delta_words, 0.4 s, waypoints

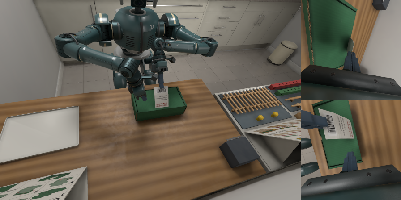R 27 559 464, 35 93 7, 22 -1 -98, 0. L 112 537 535, 17 70 -69, 16 -71 -69, 0. Base. Camera 712, 8 77 63, 99 -10 0

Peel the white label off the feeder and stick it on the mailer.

R right 3 away 1 open 1 L left 5 down 26 away 20 close 1 B499500500
